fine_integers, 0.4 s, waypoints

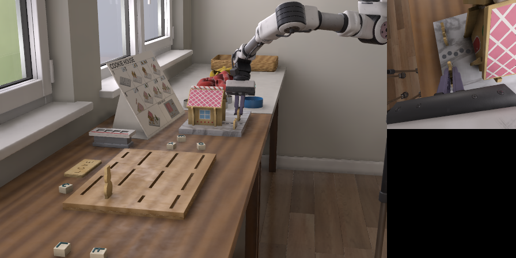R 722 48 56, 0 49 -87, 100 -1 -1, 7. Base. Camera 497 1990 511, 20 -95 -26, -98 -20 0
72210,4763,5570,-19386,-19251,-5027,691,0,0,0

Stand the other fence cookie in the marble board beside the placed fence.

72190,4987,5002,-19235,-19102,-5252,771,7,18,0
